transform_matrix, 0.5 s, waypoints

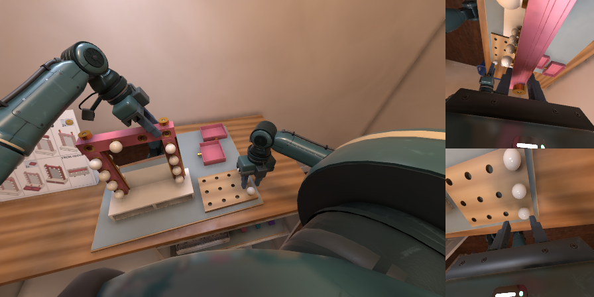R 330 -329 92, -2 11 -99, -32 -94 -9, 41. L 532 -119 298, -12 -41 -90, 96 -29 0, 31. Base. Head -35 44. Camera 95 -46 604, 59 -41 -69, -57 -82 0
right matrix: 0.946 -0.324 -0.022 0.330 -0.320 -0.941 0.107 -0.329 -0.055 -0.094 -0.994 0.092; gripper: 0.041
left matrix: 0.263 0.957 -0.123 0.532 0.866 -0.290 -0.408 -0.119 -0.426 0.001 -0.905 0.298; gripper: 0.031
base: 0.000 0.000 0.000
head: -0.611 0.769

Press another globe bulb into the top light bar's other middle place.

right matrix: 0.943 -0.327 -0.055 0.328 -0.320 -0.941 0.111 -0.336 -0.088 -0.087 -0.992 0.089
left matrix: 0.261 0.957 -0.126 0.531 0.867 -0.290 -0.405 -0.122 -0.424 -0.004 -0.906 0.284; gripper: 0.000
